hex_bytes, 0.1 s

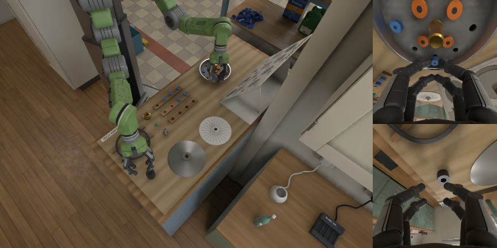R -161 855 289, 13 91 -40, 95 0 31, 36, tips 18 -26 146, 18 26 147, -18 26 147, -18 -26 147. L 175 903 784, 1 94 -34, 100 0 4, 12, tips 19 13 147, 18 -15 146, -18 -6 146, -18 6 146. Base. Camera 1835, 2 87 49, 100 -2 0

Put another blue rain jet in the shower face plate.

800800800800800800B6D80080080080080080080080080080080080080F80180D800800800FFF800800800800800800800800800800800800800800800
